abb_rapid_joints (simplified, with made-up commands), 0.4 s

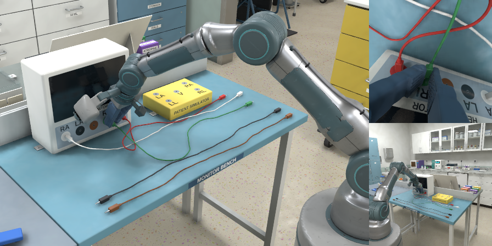R joints -38 45 76 -17 31 30, 672 449 61, 48 18 -86, -34 94 0, 10. Torso joints 48. Base. Camera -559 832 805, 76 -40 -50, -45 -89 3
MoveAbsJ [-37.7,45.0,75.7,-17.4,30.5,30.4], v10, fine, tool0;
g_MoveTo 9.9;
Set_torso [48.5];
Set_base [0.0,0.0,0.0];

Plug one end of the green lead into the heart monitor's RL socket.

MoveAbsJ [-37.5,45.8,74.1,-16.9,31.2,29.6], v20, fine, tool0;
g_MoveTo 0.0;
Set_base [0.1,0.0,0.0];
